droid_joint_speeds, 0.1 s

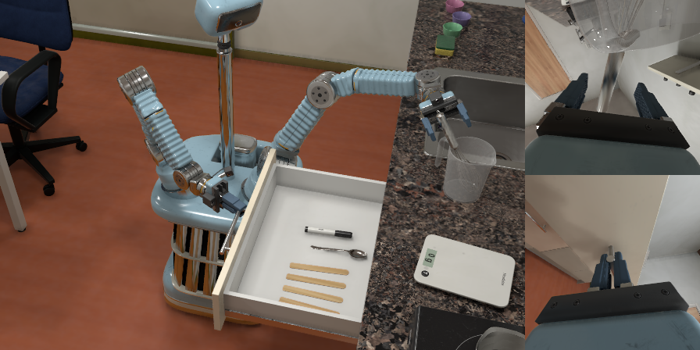R joints -39 20 1 132 -27 -46 93, 419 181 37, 47 88 0, 0 0 100, 12. L joints 13 -6 -61 62 77 62 -104, 294 713 345, 95 30 7, -30 85 43, 84. Torso joints 248. Camera 1761 588 1374, -73 -19 -65, -25 97 1

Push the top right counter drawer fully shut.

[0.00, 0.00, 0.00, 0.00, 0.00, 0.00, 0.00, 1.00, 0.00, 0.00, 0.00, 0.00, 0.00, 0.00, 0.00, 0.11, 0.000]
